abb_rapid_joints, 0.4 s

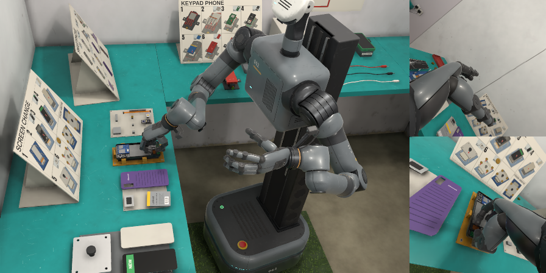R joints 26 22 -48 112 -1 -104 77, 521 -62 30, -2 1 -100, 92 -39 -2, 2, tips 17 32 108, 25 57 109, 6 44 65, -13 42 58. L joints -28 25 49 140 -82 44 -123, 392 318 380, 60 -79 10, -80 -60 -1, 96, tips 17 13 122, 29 -106 123, 6 -107 125, -18 -107 121. Torso joints 594. Base. Camera 855 1019 1164, -33 -66 -68, -92 39 7
T_ROB_R: MoveAbsJ [26.2,21.7,-48.4,112.5,-1.0,-103.7,77.1], vmax, fine, tool0;
T_ROB_R: g_MoveTo 2.3;
T_ROB_R: Set_thumb [16.7,31.5,108.2];
T_ROB_R: Set_index [24.8,56.5,109.4];
T_ROB_R: Set_middle [5.6,44.1,65.3];
T_ROB_R: Set_ring [-13.5,42.2,57.7];
T_ROB_L: MoveAbsJ [-27.8,25.4,49.0,139.5,-82.0,43.5,-122.7], vmax, fine, tool0;
T_ROB_L: g_MoveTo 96.0;
T_ROB_L: Set_thumb [16.8,12.6,122.0];
T_ROB_L: Set_index [29.1,-105.9,123.5];
T_ROB_L: Set_middle [5.6,-106.9,124.6];
T_ROB_L: Set_ring [-18.0,-107.0,121.0];
Set_torso [594.0];
Set_base [0.0,0.0,0.0];

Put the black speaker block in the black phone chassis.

T_ROB_R: MoveAbsJ [26.1,21.8,-48.4,112.5,-1.1,-103.7,77.2], vmax, fine, tool0;
T_ROB_R: g_MoveTo 6.1;
T_ROB_R: Set_thumb [16.7,30.2,108.1];
T_ROB_R: Set_index [24.8,59.1,109.2];
T_ROB_R: Set_middle [5.6,44.1,67.2];
T_ROB_R: Set_ring [-13.4,41.7,59.7];
Set_base [-0.1,0.0,0.0];
